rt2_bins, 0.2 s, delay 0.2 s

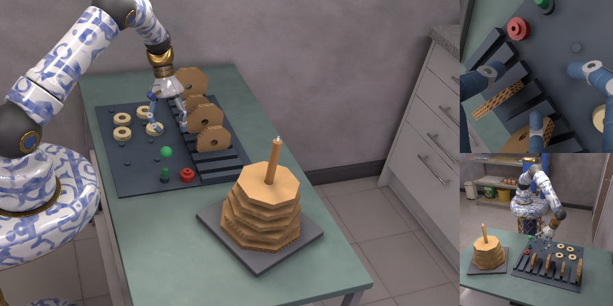R 501 252 124, 11 -41 -91, -23 88 -42, 76, tips 0 -46 147, 40 23 147, -40 23 146. Base. Camera 43 -947 1091, 37 68 -63, 91 -39 11

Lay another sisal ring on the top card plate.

0 119 161 113 154 134 129 117 128 128 128 128 128 128 128 128 128 128 128 128
